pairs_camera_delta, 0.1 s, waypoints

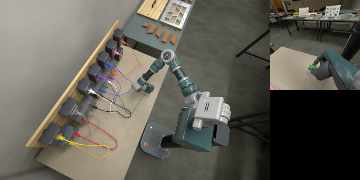R 137 -46 1253, 10 -24 97, 93 37 0, 2, tips 15 34 124, 16 56 125, 6 45 63, -10 43 56, -22 41 51. Base. Camera 1211, 9 -39 -91

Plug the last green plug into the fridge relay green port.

position x=+32 y=-90 z=+20 rotation rx=+2.5 ry=-10.2 rz=-21.8 grip=-1 thumb thumb_x=+5 thumb_y=+33 thumb_z=-15 index index_x=+7 index_y=-31 index_z=-18 middle middle_x=+0 middle_y=-1 middle_z=+1 ring ring_x=+0 ring_y=-1 ring_z=+0 little little_x=+1 little_y=-1 little_z=+1 | base forward=+0 left=+0 turn_left=+0.1
